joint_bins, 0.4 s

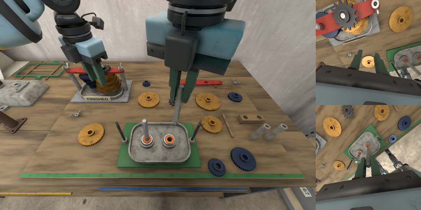R joints 156 21 -88 106 -57 95 -64, 390 -43 235, 0 -1 -100, -49 -87 1, 14. L joints 138 37 -87 93 103 -101 27, 538 195 162, 0 0 -100, -51 -86 0, 35. Torso joints 318. Base. Head 0 49. Camera 220 1 395, 66 0 -75, 0 -100 0

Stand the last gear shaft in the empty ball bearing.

112 126 112 149 107 104 141 0 128 129 128 128 128 128 128 80 127 128 128 128 128 128
